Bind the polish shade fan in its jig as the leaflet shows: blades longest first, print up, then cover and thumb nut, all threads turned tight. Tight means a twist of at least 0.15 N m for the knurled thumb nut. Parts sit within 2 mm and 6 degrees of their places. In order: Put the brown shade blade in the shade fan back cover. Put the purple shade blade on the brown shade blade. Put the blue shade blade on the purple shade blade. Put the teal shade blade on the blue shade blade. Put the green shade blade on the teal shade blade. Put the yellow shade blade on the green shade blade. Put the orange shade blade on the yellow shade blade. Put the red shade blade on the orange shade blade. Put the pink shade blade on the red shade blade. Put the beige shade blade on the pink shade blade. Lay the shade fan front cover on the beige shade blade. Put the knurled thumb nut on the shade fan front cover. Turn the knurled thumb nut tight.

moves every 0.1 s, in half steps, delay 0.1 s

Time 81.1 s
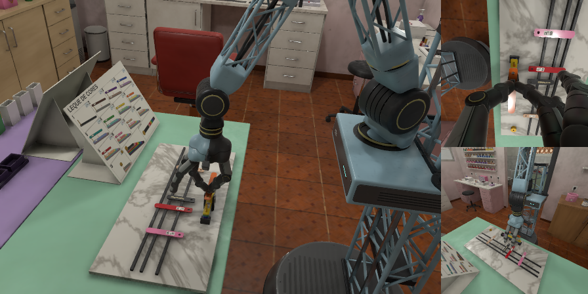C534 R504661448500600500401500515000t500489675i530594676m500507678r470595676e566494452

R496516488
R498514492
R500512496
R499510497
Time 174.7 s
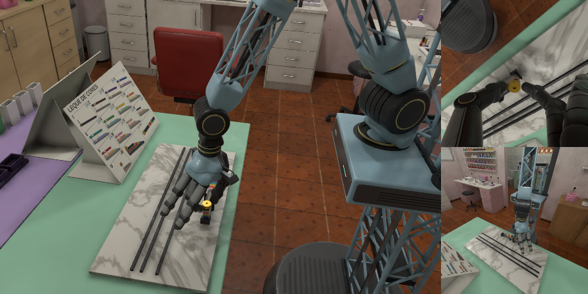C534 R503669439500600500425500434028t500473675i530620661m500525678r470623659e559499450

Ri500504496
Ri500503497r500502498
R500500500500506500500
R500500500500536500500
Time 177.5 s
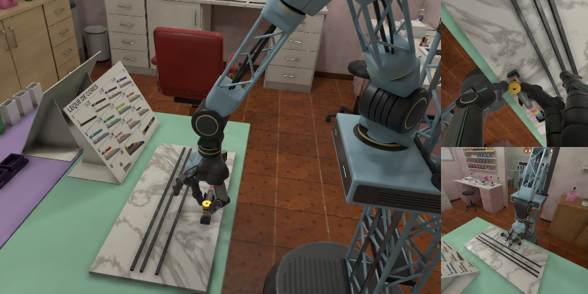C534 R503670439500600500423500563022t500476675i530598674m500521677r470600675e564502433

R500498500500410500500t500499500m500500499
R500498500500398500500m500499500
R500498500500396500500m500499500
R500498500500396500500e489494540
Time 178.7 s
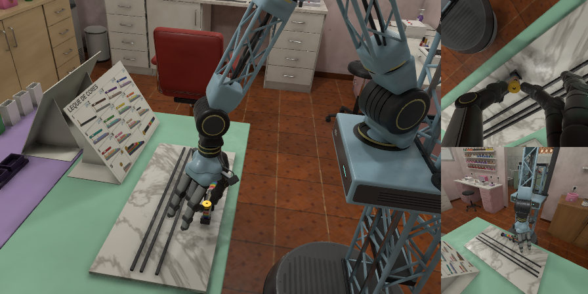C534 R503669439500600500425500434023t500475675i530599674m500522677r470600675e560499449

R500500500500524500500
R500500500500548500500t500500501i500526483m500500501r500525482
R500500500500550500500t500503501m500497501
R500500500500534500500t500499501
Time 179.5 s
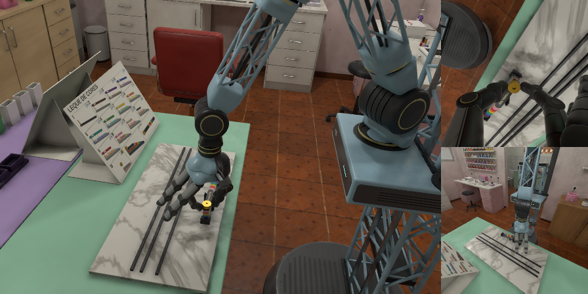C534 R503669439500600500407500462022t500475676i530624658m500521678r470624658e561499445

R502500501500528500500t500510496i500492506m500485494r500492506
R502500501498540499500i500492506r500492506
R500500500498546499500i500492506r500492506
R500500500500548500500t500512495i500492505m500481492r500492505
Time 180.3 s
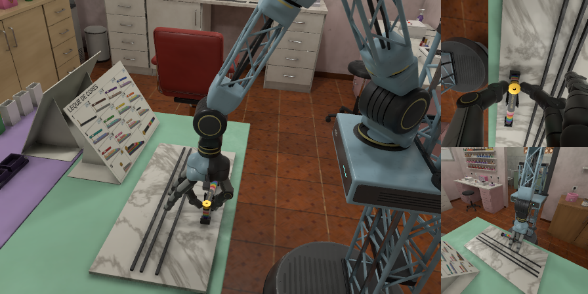C534 R503670439500600500401500513019t500477675i530604672m500520677r470605672e562500439

R502500501500548500500t500509497i500497501r500496502
R501500503500548500500t500511496m500481493r500498501
R502500501498548499500t500514495i500499500m500477491r500498501
R502502501498546499500t500516494i500497501m500474489r500498500e506508471
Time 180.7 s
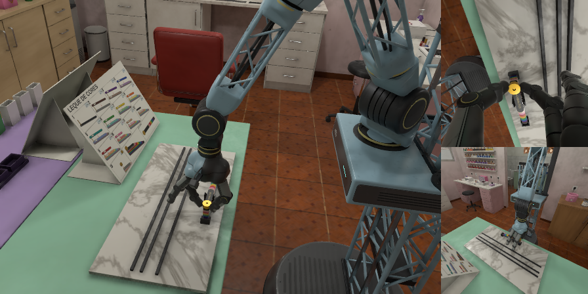C534 R503670439500600500413500549019t500478675i530598675m500520677r470598675e563501434

R502502501500542500500t500518492m500471486r500499500
R503500499501532498500t500515494m500476490
Rt500505498i500501500m500492497
R500500500500500500500t500499500i500502499m500501500
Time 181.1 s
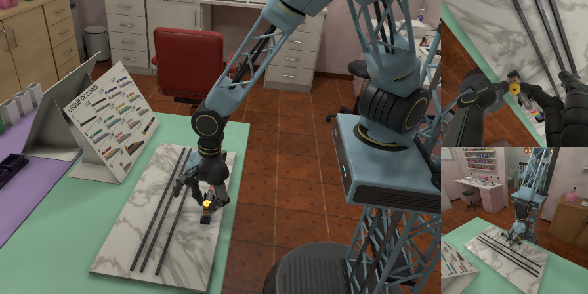C534 R503670439500600500429500570018t500478675i530596676m500520677r470596676e564502430

R500500500500478500500t500499500
R500500500500456500500t500499500
R499500502500430500500t500499500m500500499
R500498500502410501500t500498500m500501500
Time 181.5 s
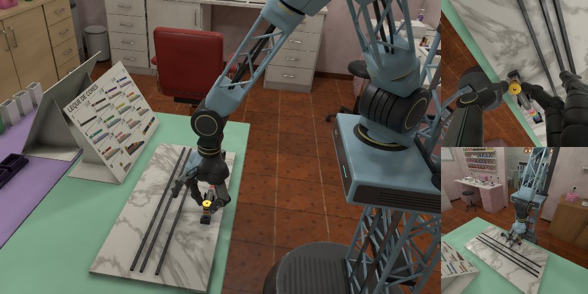C534 R503670439500600500419500559022t500477675i530597675m500522678r470597676e564502432

R500498500502398501500t500498500
R500498500500396500500
R501498503500396500500
R502498501500400500500i500508496m500501500r500508496
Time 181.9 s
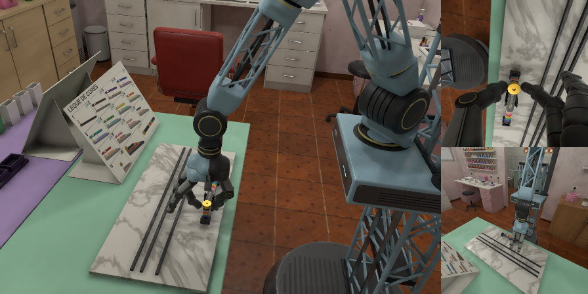C534 R503670439500600500400500495025t500474675i530598675m500523678r470597676e562500440

R502498501500414500500i500512493r500512493
R500498500500436500500r500511494
R499498502500464500500
Ri500506497r500506496
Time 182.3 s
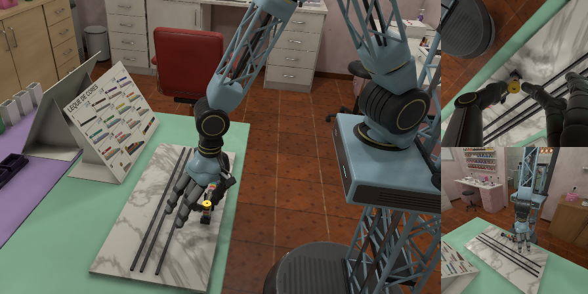C534 R503669439500600500421500439026t500474675i530608669m500524678r470607670e560499449

Rt500499500i500509494m500501500r500510493
Rt500499501i500510492r500511491
R500500500i500509493r500510492
Ri500507494r500507495
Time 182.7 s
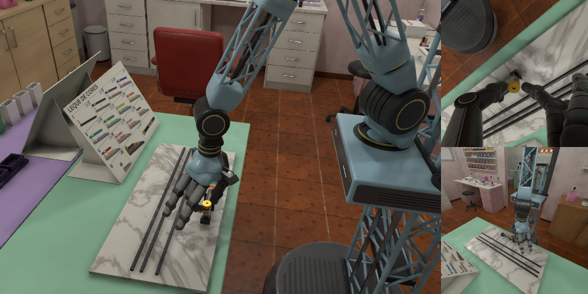C534 R503669439500600500425500434028t500474675i530617663m500525678r470617663e560499450

hold
Rt500503500i500501499m500497500r500502498
Rt500505500m500496500
R500502500t500505500
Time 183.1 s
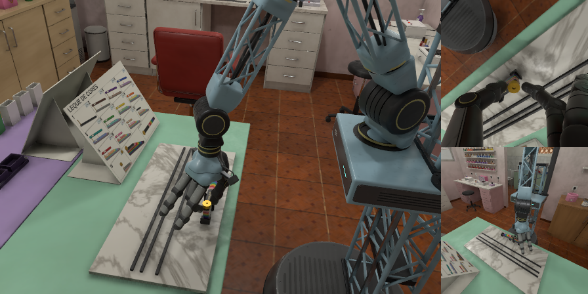C534 R503669439500600500425500434027t500474676i530620661m500524678r470624658e560499450

R500502500500502500500t500501500m500496501
R500502500500506500500t500501500m500499500
R501500498500512500500t500509497i500500499m500487495r500497503
R503500499500522500500t500519493i500497503m500474488r500495505
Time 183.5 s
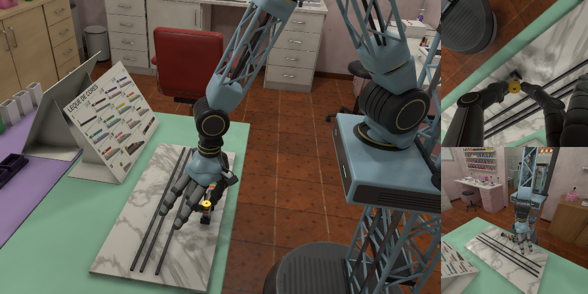C534 R503669439500600500423500436022t500476676i530623659m500521679r470624657e559499449

R502500501500536500500t500525489i500493505m500465482r500493506
R500500500500548500500i500493506r500492506
R500500500500554500500t500524489i500492506m500465482r500492506
R500500500500554500500i500492505r500492506
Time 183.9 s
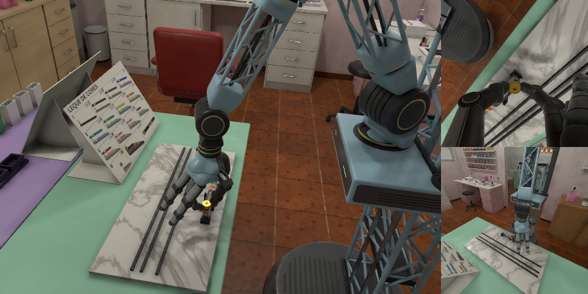C534 R503670439500600500409500459018t500479675i530614665m500520677r470616664e560499445

R500500500498554499500i500493505r500492505
R500500500498554499500t500523490i500494504r500492505
R500500500500554500500i500494503m500464482r500492505e507504469
R500500500500554500500i500498501r500492505
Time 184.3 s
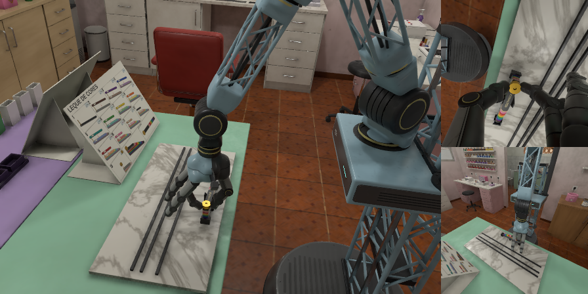C534 R503670439500600499400500496018t500479675i530606671m500520677r470606670e561500441

R500500500500556500500i500498501r500493504
R501500503500548500500i500496502
R502500501500534500500
R502500501500524500500
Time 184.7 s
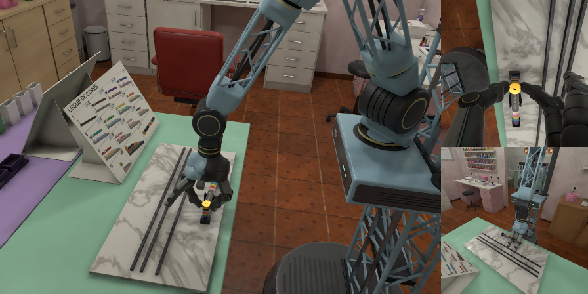C534 R503670439500600500404500527018t500479675i530602673m500520677r470599675e562501437

R500500500500494500500i500497501r500498500
hold
Ri500497501r500498501
Ri500497501r500498501
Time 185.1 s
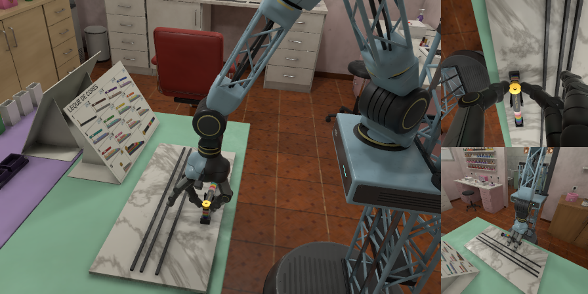C534 R503670439500600500404500529018t500479675i530597675m500520677r470596675e563501437

hold
R500500500500498500500t500514495i500499500m500477491r500499500
R500500500500494500500t500502499i500501500m500496499r500501499
R500498500501494498500t500499500i500502499m500501500
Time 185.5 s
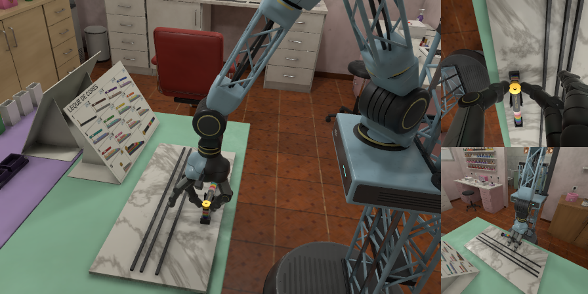C534 R503670439500600500404500528018t500479675i530595676m500520677r470595676e563500437

R500498500501496498500
R500496500t500499500r500501500
R502492501m500500499
R501484503t500496500m500503500
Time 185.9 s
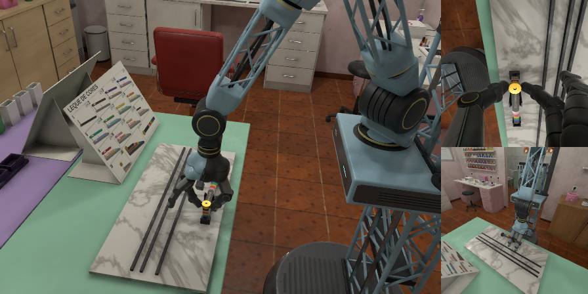C534 R503669439500600500403500525023t500477676i530596675m500523678r470597675e563500437

R500476500t500491500i500512494m500508500r500512493
R500464500499500502500t500488500i500517491m500512500r500519489
R496454500500500507500t500488500i500516490m500512500r500520488
R490444501502500513500t500488500i500515489m500511500r500515489
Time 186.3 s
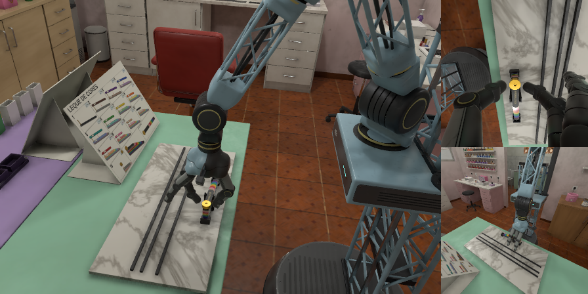C534 R503665439500600500403500525037t500469676i530607670m500530678r470607670e566498438

R483440501502500523500i500512491r500509493
R476438501501500533500i500509493r500505496
R468438502501500543500
R463440503501500548500
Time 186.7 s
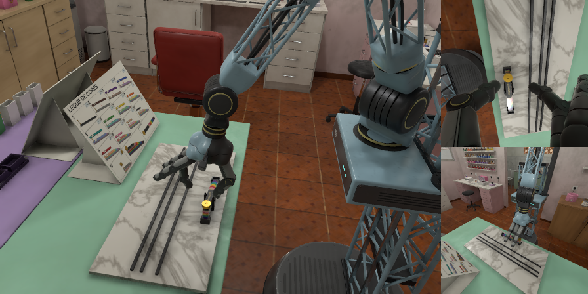C534 R499653439485599500404485525058t500459676i530623658m500540678r470621660e578491441

R462444500502500550500r500503497
R461444502503502552500i500501499
R460444501503502552500r500503497
R460448501503500552500r500504496
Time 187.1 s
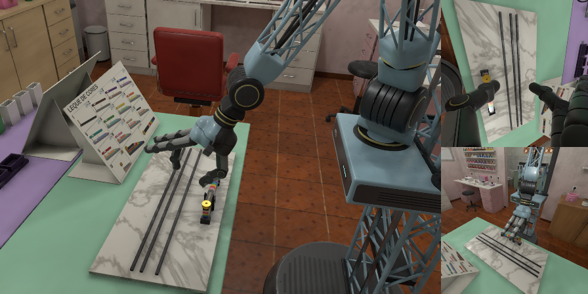C534 R491641440454589501414455525059t500458676i530624658m500541678r470622659e591486441

R464456501504500547500r500504496
R472468504502500539500
R481478500502500527500r500504496
R489488503501500517500r500503497
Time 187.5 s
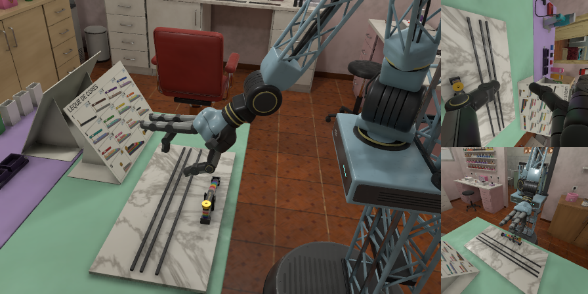C534 R482631440427568502434429524059t500458676i530623658m500541678r470622660e596486436

R494494501
hold
hold
hold
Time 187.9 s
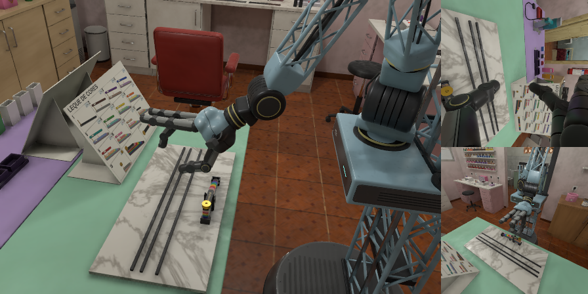C534 R481630440423564503438425524059t500458676i530623658m500541678r470621660e595486435

Rr500503497
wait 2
Rr500503497
hold
Rr500503497
Rr500503497
Rr500503497
Rr500503497
Rr500503497
hold
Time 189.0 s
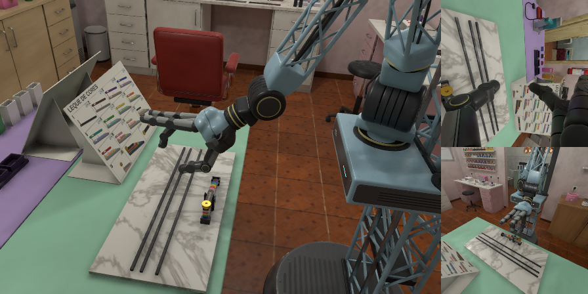C534 R481630440424564503438425524059t500458676i530623658m500541678r470617664e595486435

Rr500505496
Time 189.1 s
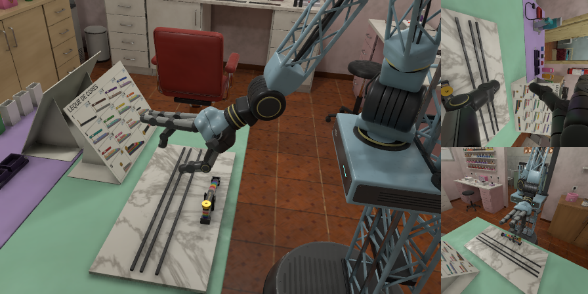C534 R481630440424564503438425524059t500458676i530623658m500541678r470616665e595486435

Rr500506495
Rr500506495
Rr500505496
Rr500505496
Rr500504496
hold
Rr500503497
Rr500503497
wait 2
Rr500503497
hold
Rr500503497
Rr500503497
Rr500503497
Rr500507494
hold
Rr500507493
done
